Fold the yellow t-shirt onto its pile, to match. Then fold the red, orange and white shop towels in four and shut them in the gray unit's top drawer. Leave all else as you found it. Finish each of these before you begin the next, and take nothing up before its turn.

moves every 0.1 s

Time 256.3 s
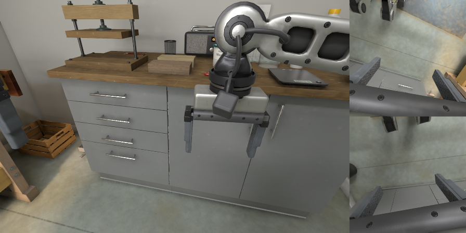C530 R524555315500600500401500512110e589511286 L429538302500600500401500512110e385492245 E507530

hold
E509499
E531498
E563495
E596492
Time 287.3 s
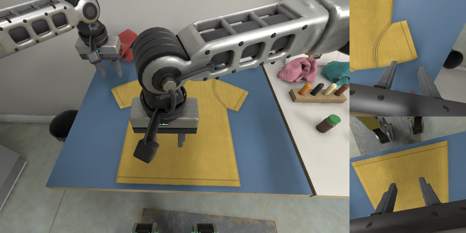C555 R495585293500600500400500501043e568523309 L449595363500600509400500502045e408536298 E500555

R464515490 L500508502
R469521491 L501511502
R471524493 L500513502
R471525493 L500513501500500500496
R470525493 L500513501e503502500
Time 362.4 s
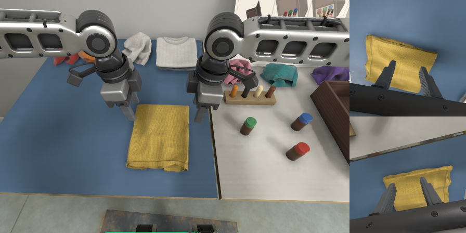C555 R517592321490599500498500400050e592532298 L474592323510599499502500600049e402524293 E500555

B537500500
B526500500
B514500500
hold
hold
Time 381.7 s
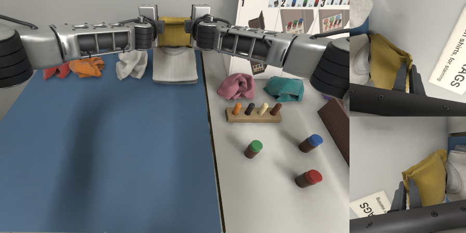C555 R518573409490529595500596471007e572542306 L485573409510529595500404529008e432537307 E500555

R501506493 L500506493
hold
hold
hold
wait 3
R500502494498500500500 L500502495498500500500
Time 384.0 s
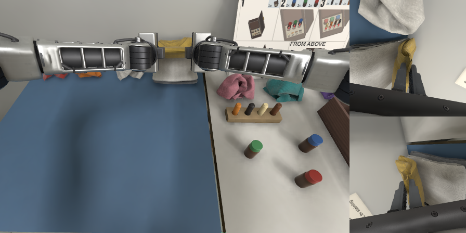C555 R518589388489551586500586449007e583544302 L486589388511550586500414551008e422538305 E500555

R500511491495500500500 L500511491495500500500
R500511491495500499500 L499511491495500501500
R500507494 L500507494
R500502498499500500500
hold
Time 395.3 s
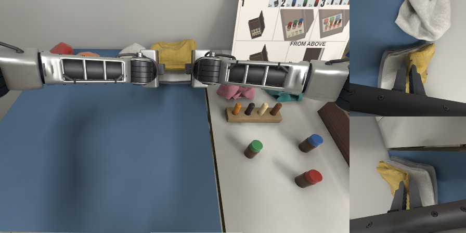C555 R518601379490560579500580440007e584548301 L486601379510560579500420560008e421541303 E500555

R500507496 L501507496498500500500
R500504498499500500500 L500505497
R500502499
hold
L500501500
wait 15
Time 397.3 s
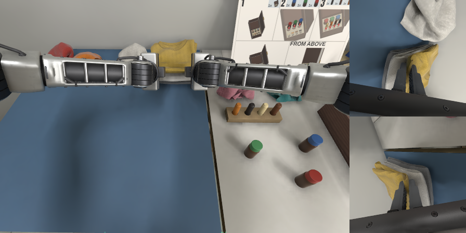C555 R518603378490561578500579438007e584549300 L486603378510561579500421561008e421542303 E500555

R500501501502500500500 L500502501501500500500
R500502502504500500503 L500502502503500500503
R500500502503500500500 L500501502503500500500
R500499502501500500511 L500500502502500499510
R500497503501500500500 L500498503
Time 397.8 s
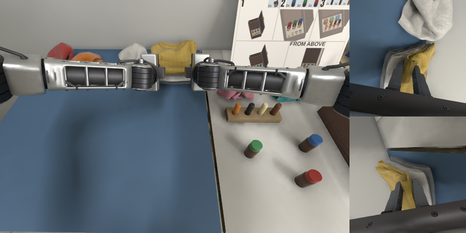C555 R518603379489558581500581442021e584550300 L486603379511557581500418558021e421544303 E500555

R500498503501500500511 L500498504501500500512
R500496504502500500500 L500496504
R500498502502500500500 L500498502501500500500
R500498497 L500498498502500500500
R500499492501500500500 L500498493502500500500
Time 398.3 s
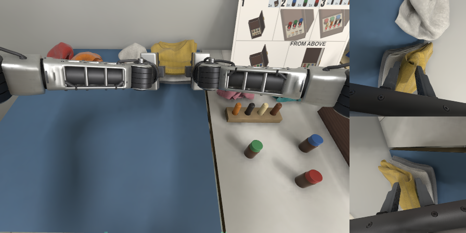C555 R519601379490555583500583444032e584550300 L486601379511555583500417556032e421544303 E500555

R500499489502500500500 L500499489502500500500
R500500489502500500500 L500500489502500500500e496501498
R500500489502500500500 L500501489502500500500e496501498
R500500489 L500501489e496501498
R500500486 L500501486e495500498
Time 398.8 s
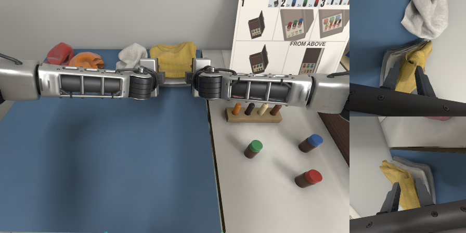C555 R518601373490553584500585447032e587551298 L486601373511553584500415553032e418544302 E500555

R500500484e505499498 L500500484500500500500
R500500483 L500499483
R502497483 L498498482499500500500
R510494479496500500500 L489494479496500500500
R520489477492500500500 L480489477492500500500
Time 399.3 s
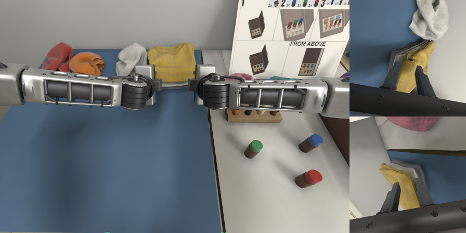C555 R521599363489556582500583444032e592551296 L483600363511556582500417556032e414544300 E500555

R524486476490500500500 L476486476490500500500
R525486475490500500500 L475486475490500500500
R525487475489500500500 L475486475490500500500
R524487477490500500500 L476487476490500500500
R515492485494500500500 L485492485
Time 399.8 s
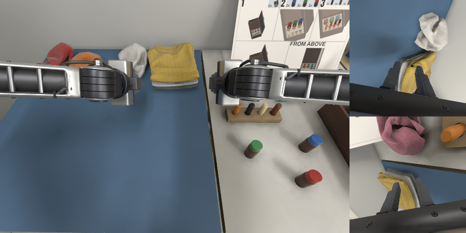C555 R534592350489570571500571430032e606542289 L470592350511570571500429570032e399534292 E500555

L495497495498500500500
hold
R500500501
R499499503500500500492 L501500503499500500492
R493497518500499501500e491495510 L506498514498500499500e508494507
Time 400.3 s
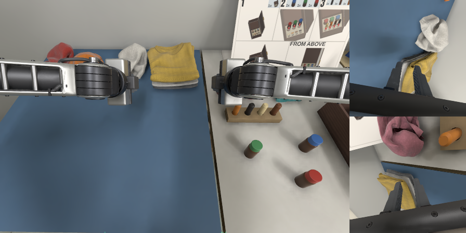C555 R534592351489570570500571429024e607541288 L470592350511571570500430571024e397533291 E500555

R485494535501498501493 L512495525497501498493e515492513
R482492543502498502500 L515494531496502498500e517493514
R482492543502498502493 L515494532496503498493e518492514
R482492542502498502500 L515494531496502497500
R483492542501498502500 L515495530497502497500
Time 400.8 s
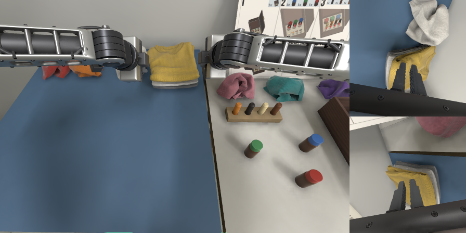C555 R525588373484568572500573431010e596538297 L478589367516575564500435576010e406529298 E500555

R486496540501498502500 L514498528
R490501536501499501497 L512502526499501500497
R492504534 L511504525
R492505534 L510504524
R492505534 L510505524
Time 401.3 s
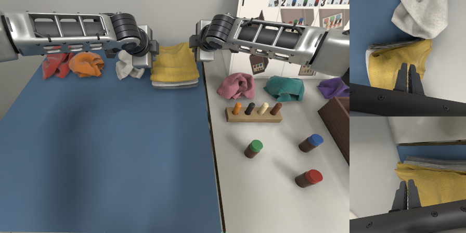C555 R519589392483567572500573432004e583539304 L484590380517576563501436577005e417530304 E500555

R492505534500500500495 L510505525501500500495
R492505534 L511504525
R492505532 L510505522
R495508520 L506507514
R499512507 L502510505
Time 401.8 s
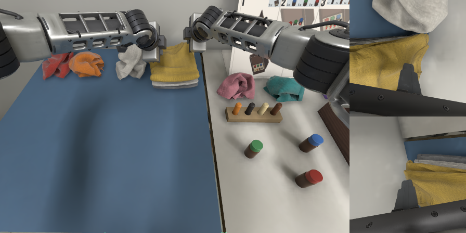C555 R516592406482567572500573432000e565540308 L489593391518575563500436577000e429533307 E500555

R501514500e494503500 L500512500e503503501
R500514500 L500513500
R500513500 L500512500
R500514499 L500513499
R500513500 L500512500
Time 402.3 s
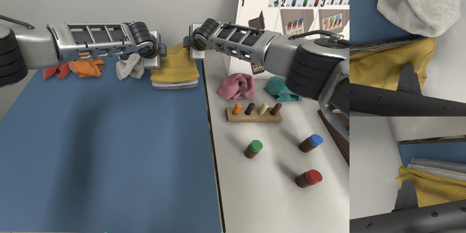C555 R516599406483567572500573432000e562543307 L488600391518575563500436576000e430536307 E500555

R500513500 L500511500
R500508500 L500507500
hold
hold
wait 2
R500502500 L500503500
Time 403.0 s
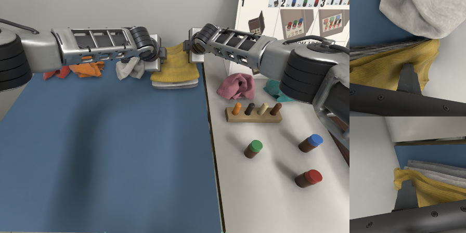C555 R516602406483567572500573432000e560545307 L489602391518575564500435576000e431538307 E500555

R500503500 L500504500
R500503500 L500504500
hold
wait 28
R501501502 L500503502
R502502504 L501503505
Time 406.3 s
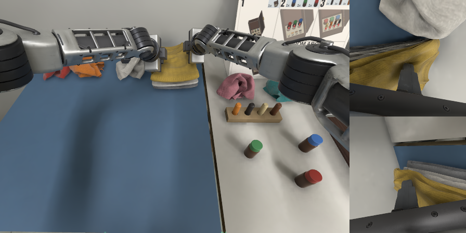C555 R516603407483567572500573432000e559545307 L489603391518575564500435576000e431538307 E500555

R502502505 L501503506
R502502505 L501503507
R503502505 L502503507
R503502505 L502503507
R502502506 L502503507
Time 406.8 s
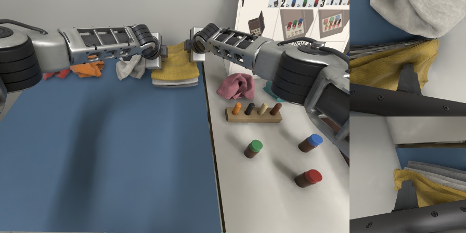C555 R517603409482567572500573432000e556546307 L489603395518575564500435576000e435539308 E500555

R502502506 L501503506
R502502505 L501503507
R503500504 L501502506
R502491501 L501494503
R501481498 L500484500
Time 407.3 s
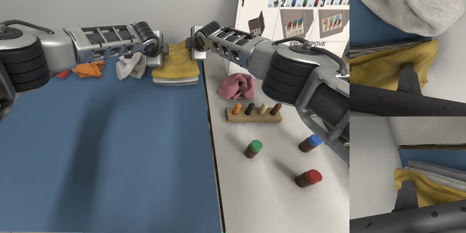C555 R518602411483567572500573432000e554545307 L490602397518575563500436577000e438539308 E500555

R501474496 L500477498
R501474492500500500510 L499476494499500500510
R505480480497500500508 L492481486497499500508e481484499
R510486467493501499504e542483498 L484487476495499501503e472483496
R513488460491501498500 L480489470494499502500e469484494
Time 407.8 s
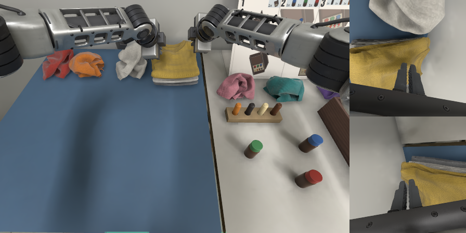C555 R520590402484571569500570429014e571538307 L487592391516578561500439579006e428531307 E500555

R512489459491501499506 L480489469494499501514e468486491
R512490459491501499500 L480490470494499501500e470489490
R513489459490501499507 L480490470494499501507e473488490
R513488459490500499500 L480490470494500502500
R512489459491500499506 L479490470494500502506
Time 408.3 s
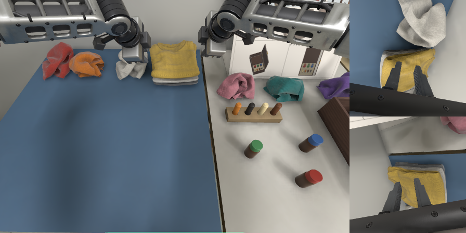C555 R527584380486581557500558418027e589531302 L476586375514584553500447585027e413524302 E500555

R512489459491501498500 L480490469493499501500
R512489459490501498507 L480489470493499501507
R512488459490501499500e519487489 L480489470494499501500
R511490462491501499500e518487489 L481490472494499501500
R507493476 L489494482
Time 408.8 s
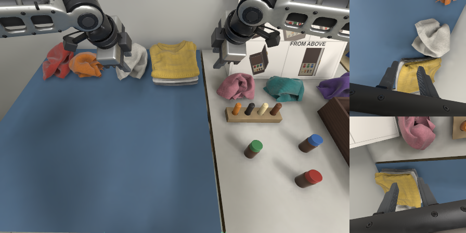C555 R534578359490589544500544410040e600525296 L465580359511590543500457590040e400520294 E500555

R503498491497500500500
hold
hold
L499500500 E498499
E485492
